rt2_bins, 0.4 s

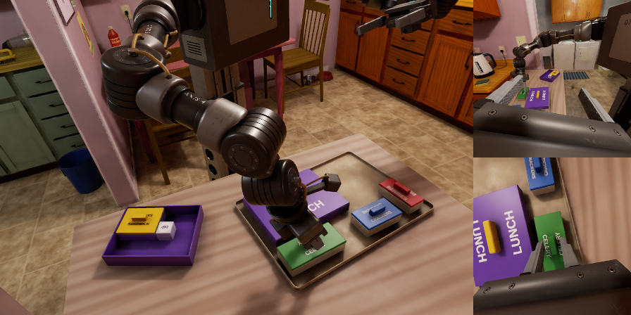R 620 -359 61, 12 39 -91, 95 -30 0, 31. L 492 82 348, -29 -95 -12, -90 32 -29, 110. Camera 833 -685 562, -63 49 -60, 67 73 -12

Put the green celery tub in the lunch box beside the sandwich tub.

0 128 128 124 128 128 128 181 128 128 128 128 128 128 0
